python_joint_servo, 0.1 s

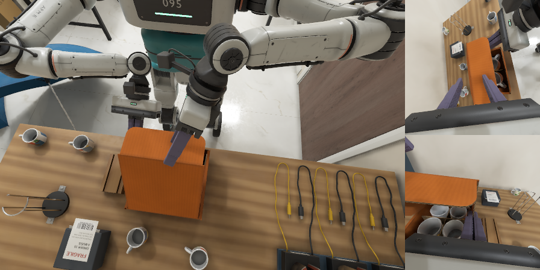R joints 87 28 -105 132 -158 99 110, 492 -91 974, 85 -4 -53, -6 -100 -2, 2. L joints 113 38 -93 111 -89 66 -20, 502 47 1101, 43 -35 -83, -88 2 -47, 60. Torso joints 365. Base. Camera 630 123 1559, -35 -2 -94, -11 99 2
right.servo_j([1.521, 0.493, -1.830, 2.299, -2.751, 1.728, 1.919])
right.gripper.move(0.002)
left.servo_j([1.964, 0.671, -1.615, 1.941, -1.558, 1.160, -0.346])
left.gripper.move(0.060)
torso.move(0.365)
base.move(0.000, 0.000, 0.000)

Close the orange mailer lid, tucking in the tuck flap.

right.servo_j([1.524, 0.497, -1.818, 2.302, -2.730, 1.723, 1.915])
right.gripper.move(0.000)
left.servo_j([1.934, 0.677, -1.648, 1.967, -1.613, 1.123, -0.322])
